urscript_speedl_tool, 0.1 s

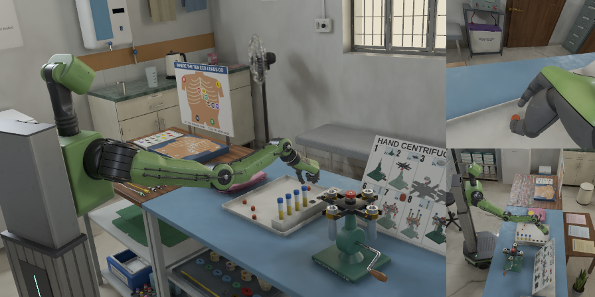R 259 746 1632, 2 94 34, 100 0 -6, 14, tips 15 26 124, 15 67 125, 6 43 74, -10 40 66. Base. Camera 791, -3 33 94, 100 10 0

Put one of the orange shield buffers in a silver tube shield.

speedl(in_tool([-0.025, -0.003, 0.060, 0.00, 0.00, 0.00]), a=5)
rq_move(233)
set_thumb([0.000, 0.010, 0.000])
set_index([0.000, 0.000, 0.000])
set_middle([0.000, 0.000, 0.000])
set_ring([0.000, 0.000, 0.000])
set_base([0.000, 0.000, 0.00])
